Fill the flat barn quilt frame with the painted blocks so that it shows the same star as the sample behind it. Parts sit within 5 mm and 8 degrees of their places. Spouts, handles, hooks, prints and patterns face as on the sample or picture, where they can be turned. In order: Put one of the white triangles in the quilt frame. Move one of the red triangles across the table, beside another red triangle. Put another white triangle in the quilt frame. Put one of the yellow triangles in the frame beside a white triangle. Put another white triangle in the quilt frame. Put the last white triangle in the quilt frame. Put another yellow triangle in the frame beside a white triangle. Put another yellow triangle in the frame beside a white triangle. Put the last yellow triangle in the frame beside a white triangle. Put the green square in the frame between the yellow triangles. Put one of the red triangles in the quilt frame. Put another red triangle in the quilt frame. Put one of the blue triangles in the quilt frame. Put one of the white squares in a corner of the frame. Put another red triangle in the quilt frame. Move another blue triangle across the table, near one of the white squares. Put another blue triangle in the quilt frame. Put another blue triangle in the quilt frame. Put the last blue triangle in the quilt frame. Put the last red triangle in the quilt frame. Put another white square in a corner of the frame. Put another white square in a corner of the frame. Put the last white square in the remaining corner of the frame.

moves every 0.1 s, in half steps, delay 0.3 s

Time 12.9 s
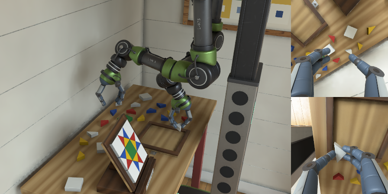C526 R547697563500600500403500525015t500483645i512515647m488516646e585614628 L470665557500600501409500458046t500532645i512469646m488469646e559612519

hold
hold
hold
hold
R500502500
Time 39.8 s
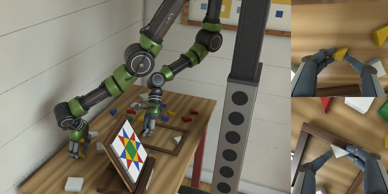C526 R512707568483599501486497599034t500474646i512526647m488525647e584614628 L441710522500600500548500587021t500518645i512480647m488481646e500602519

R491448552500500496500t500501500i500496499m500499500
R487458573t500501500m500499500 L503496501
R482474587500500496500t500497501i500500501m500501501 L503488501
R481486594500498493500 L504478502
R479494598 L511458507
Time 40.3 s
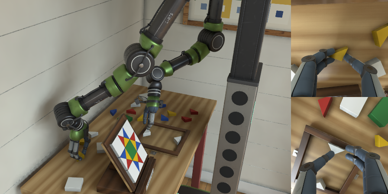C526 R511700573484599501486497599026t500479644i512523646m488522646e587614630 L441710522500600500548500587021t500518645i512480647m488481646e500602519

R479496598500500493500 L524442514500502500500
R480498600501500495500 L553436531500506500500
R482500599501500495500 L581440547500510500500
R482500599501498495500 L605458561500514500500
R480500600500498493500 L618476567500516500500
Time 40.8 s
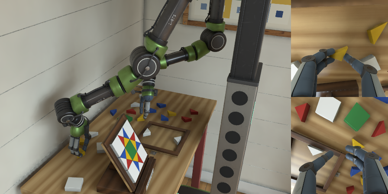C526 R506697592489599500485498599030t500476645i512523647m488523647e590614630 L442704523500600500549500587021t500518645i512480647m488481646e508605521

R478498601500498493500 L627490569500516500500
R477498599500500493500 L630496567500516500500
R479500598501500495500 L631498562500514500500
R481502597501500495500 L633498556502514499500
R481506597501498495500 L634500551502516499500
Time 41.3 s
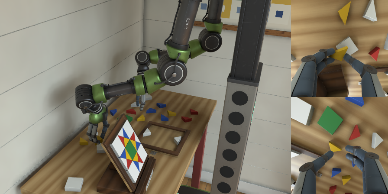C526 R502697612493600500484499599030t500476645i512523647m488523647e585614630 L462696535500600500556500583020t500518645i512480647m488481646e533613526

R481510594500498493500 L637500547502516499500
R481516583 L640500541500516500500
R485522569501500495500 L640498536500516500500
R490524546 L640498529500516500500
R495520526 L641500524502516499500
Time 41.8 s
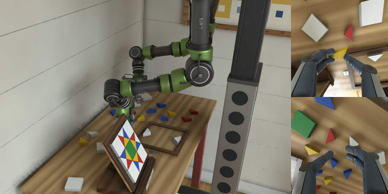C526 R497698632498600499483500599030t500476645i512523647m488523647e575613632 L489696547500600500565500576020t500518645i512480647m488481646e559613526

R499512510 L642502521502514499500
L640506517502514499500
L625512512502512499500
L606520510502510499500
R500500500 L573524506502508499500
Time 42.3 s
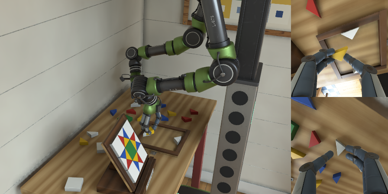C526 R494702642500600500483500599030t500476645i512523647m488523647e567611636 L518696554500600499573501568020t500518645i512480647m488481646e579606514

L544524504
L522516501
L510508501
hold
hold
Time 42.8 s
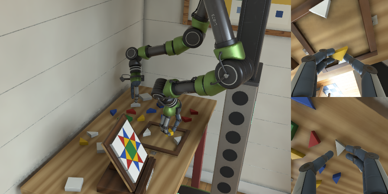C526 R494702642500600500483500599030t500476645i512523647m488523647e566611636 L538700557500600499578500563020t500518645i512480647m488481646e580602496

hold
R503516501 L499502503499500503500
R503532501 L500508507498498504500
R503540501 L500520507498498504500
R503536501t500504500i500495500m500495500 L500530504
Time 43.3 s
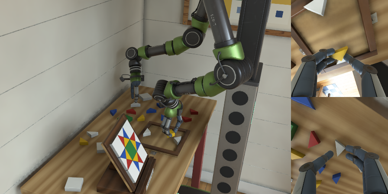C526 R494702642500600500483500599030t500476645i512523647m488523647e566611636 L539701557500600500578500562020t500518645i512480647m488481646e579602496

R501524502t500510500i500494500m500494500 L502530499
R503514501t500505500i500494500m500494500 L503524498
Rt500505500i500494500m500494500 L505516497
Rt500501499i500498499m500498499 L504512500
Rt500505498i500497498m500497498 Lt500498499i500503499m500501500
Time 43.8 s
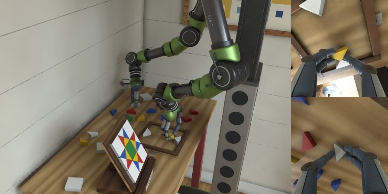C526 R494709643500600500483500599018t500483645i512518647m488518647e563610637 L538706558499600498577502563020t500518645i512480647m488481646e576603496

Rt500507497i500496498m500496498 L503504501t500504500i500498499m500497500
L502504499t500508501i500495500m500495501
R502498499 L502502499t500508500m500494500
R502486499t500505499 L502488499t500505500i500496500m500495500
R502470496 L498468501t500499500i500501500m500499500
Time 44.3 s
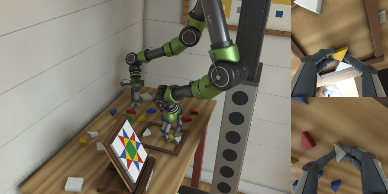C526 R495710643500600500483500599016t500484645i512517646m488516646e562610637 L539708558499600498577502563023t500520645i512479646m488480646e575603496

R506450483500502500500 L480448502500494500500t500498500m500502500
R513438462500506500500 L456436505500488500500
R520438435500510500500 L422444506500480500500
R527450412500514500500 L396460508500472500500
R529468395500516500500 L376478510500468500500
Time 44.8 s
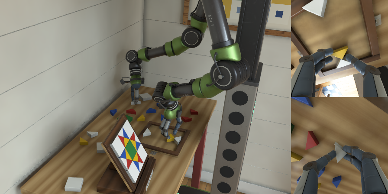C526 R495703640500600500485500599015t500484645i512517646m488517646e568612635 L536701558499600499576502565030t500524645i512477646m488477646e578602497

R529484388498518501500 L367490511500466500500
R530494385498518501500 L365496512500464500500
R532500384498520501500 L364498513500464500500
R533500383498520501500 L365498512500464500500
R533500383498520501500 L365498512500464500500
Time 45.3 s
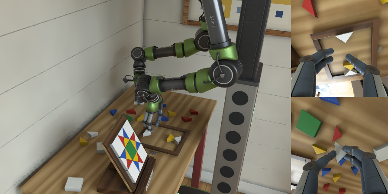C526 R500697622500600500494500600015t500484645i512517646m488517646e579613631 L514696560500600499562501579030t500524645i512477646m488477646e577607511

R533498383498518501500 L365498512500466500500
R533500383498518501500 L366498513500466500500
R533500383498518501500 L366498513500466500500
R533500383498520501500 L366500513501464502500
R533498383497520499500 L365502512501464502500
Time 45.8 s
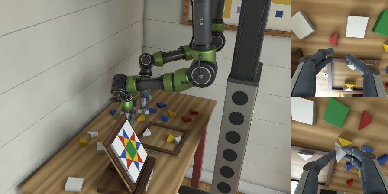C526 R507696598500600501508499600015t500484645i512517646m488517646e588614630 L486696562501600499540500592030t500524645i512477646m488477646e559612523

R533498383497520499500 L370506511501466502500
R532498384498520501500 L385514510500470500500
R532500384498518501500 L406520509500474500500
R533504383498518501500 L437524507499482503500
R532506384498518501500 L464522505499488503500
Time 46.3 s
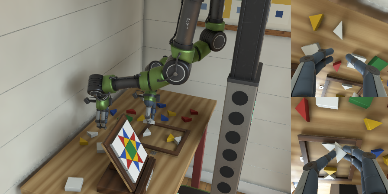C526 R513697574500600500522500597015t500484645i512517646m488517646e589614631 L458697564501600500516500599030t500524645i512477646m488477646e536613529

R530514397498516501500 L485516502
R527518415497514499500
R519522442497510499500
R512520465
R507514484
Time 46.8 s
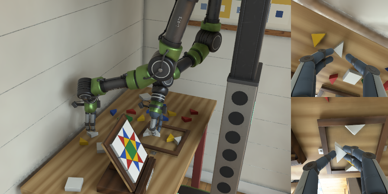C526 R520698550500600500534500594015t500484645i512517646m488517646e583613626 L447702565501600500505500600030t500524645i512477646m488477646e523611532

R504506495500502500500
hold
hold
hold
hold
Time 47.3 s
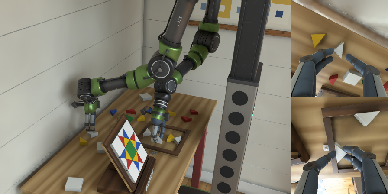C526 R521702544500600500538500593015t500484645i512517646m488517646e580613622 L446702565501600500505500600030t500524645i512477646m488477646e523611532

R500502500 L500514500
R500506500500498500500 L497532499501502502500
R500516500 L497540499
R500522500 L499536498t500496500i500504500m500504500
R502524499 L500524500t500493500i500507500m500507500
R502520499 L503514501t500497499i500502499m500502499
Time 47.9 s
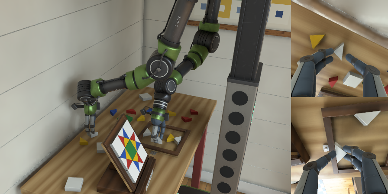C526 R521702544500600500538500593015t500484645i512517646m488517646e580613622 L446705565500600500505500600030t500524645i512477646m488477646e521610532

R501514497 Lt500498500i500502500m500502500
R500508496t500504499i500497499m500497499 Lt500496500i500504500m500504500
Rt500501500i500499500m500499500 Lt500497501i500504501m500504501
Rt500499500i500501500m500501500 Lt500496500i500504500m500504500
R502500499t500497500i500502500m500502500 Lt500499499i500501499m500501499
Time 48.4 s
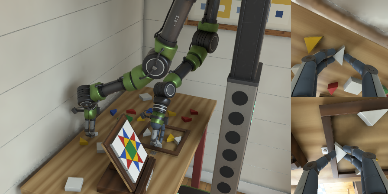C526 R521707544500600500537500593015t500484645i512517646m488517646e578613620 L446710565500600500506500600021t500519645i512481646m488481646e518609533

Rt500496500i500503500m500503500 Lt500496498i500503498m500503498
Rt500495500i500504500m500504500 Lt500494497i500504498m500504498
Rt500495500 Lt500494498
Ri500502500 Lm500504499
Rt500497501
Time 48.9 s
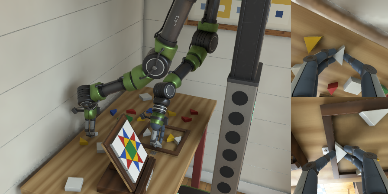C526 R521707543500600500537500593020t500482645i512520647m488519647e577613619 L446710565500600500506500600016t500517645i512484646m488484646e518609533

Li500504499
Rt500498501
R503500501
R503498501t500498500
R503486501 L503488501
R502470503t500494500i500503500m500504500 L504474500
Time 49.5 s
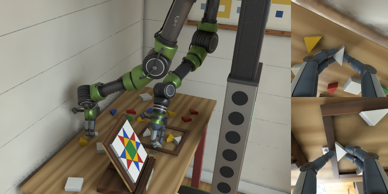C526 R521707543500600500537500593027t500478645i512522647m488522647e577613619 L446710565500600500506500600016t500516645i512484646m488484646e518609533

R502446515500498500500t500491500i500509500m500509500 L514456501
R499430533500494500500 L528444504500502500500
R495430563500486500500 L549440508500504500500
R491442591500482500500 L569446511500508500500
R490464613500478500500 L586460512500508500500
R487482624500478500500 L596476513500510500500
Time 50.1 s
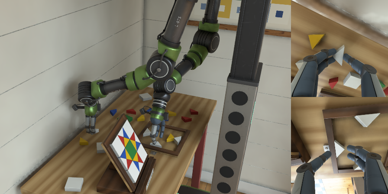C526 R521700545500600500536500593042t500470645i512528647m488529647e580613623 L447704565500600500506500600016t500516645i512484646m488484646e523611532

R486494626500478500500 L599488514499510498500
R486498626500480500500 L600496513499510498500
R486500626500482500500 L600498513500510500500
R486500626501484502500 L602500512500510500500
R486500626503486501500 L602498512502512499500
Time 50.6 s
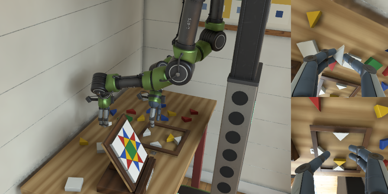C526 R518692567500600499523501597046t500468645i512531647m488531647e590614632 L464696568500600500512500599016t500516645i512484646m488484646e541614528

R487500628503488501500 L600498513502512499500
R486500626503490501500 L600500513500510500500
R488500625503492501500 L600500513500510500500
R488500614503494501500 L600500513500510500500
R489500597502494499500 L600500513502510499500
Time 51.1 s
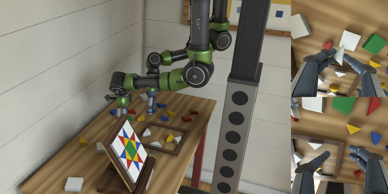C526 R514692594500600499511501599046t500468645i512531647m488531647e597613632 L484696571500600500520500598016t500516645i512484646m488484646e557613522

R493500571 L600500513502510499500
R495500547 L602500512502510499500
R496500525 L602500512500510500500
R500500512 L602500512499512498500
L600504513500512500500
